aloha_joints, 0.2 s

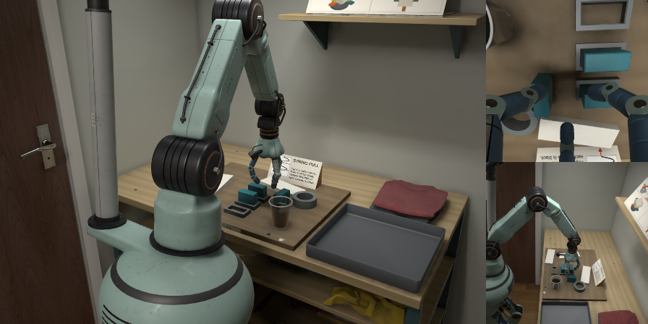R joints -12 30 109 -1 35 -46, 453 98 907, 0 1 -100, 52 85 1, 54, tips 0 -35 147, 30 18 147, -31 18 147. Torso joints 295. Base. Camera -642 -587 1489, 75 54 -37, 58 -82 -2
[-0.202, 0.526, 1.898, -0.025, 0.603, -0.803, 0.38, 0.000, -0.035, 0.147, 0.030, 0.018, 0.147, -0.031, 0.018, 0.147, 0.295, 0.000, 0.000, 0.000]

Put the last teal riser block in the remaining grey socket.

[-0.168, 0.523, 1.874, -0.037, 0.627, -1.157, 0.38, 0.000, -0.035, 0.147, 0.030, 0.018, 0.147, -0.031, 0.018, 0.147, 0.295, 0.000, 0.000, 0.000]
